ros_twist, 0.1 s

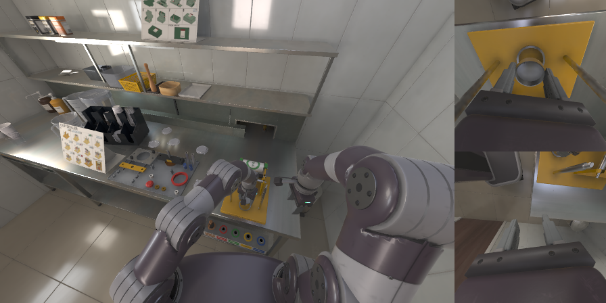R 311 -259 316, -1 1 -100, 100 0 -1, 48. L 454 -106 90, 1 -1 -100, 51 86 0, 57. Base. Camera 25 -2 882, 72 0 -69, 0 -100 0

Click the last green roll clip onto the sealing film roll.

right_twist: {linear: {x: 0.000, y: 0.000, z: 0.000}, angular: {x: 0.00, y: 0.00, z: 0.00}}
right_gripper: {position: 0.048}
left_twist: {linear: {x: -0.010, y: 0.008, z: -0.089}, angular: {x: 0.05, y: 0.05, z: 0.00}}
left_gripper: {position: 0.053}
cmd_vel: {linear: {x: 0.000, y: 0.000}, angular: {z: 0.00}}
